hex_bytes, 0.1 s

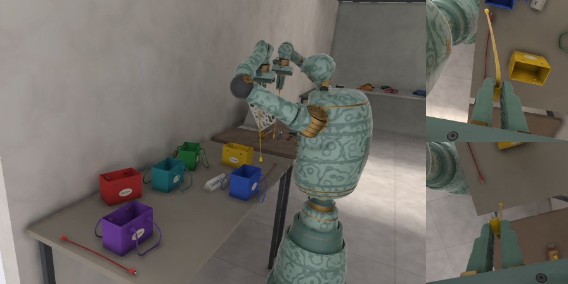R 394 256 1838, -8 99 -13, -86 0 51, 11. L 240 255 1492, 8 99 13, -86 0 51, 11. Base. Camera 688, 2 31 95, 100 -6 0

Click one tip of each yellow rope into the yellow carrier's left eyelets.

800800800800800800FF3800800800800800800FF7800800800
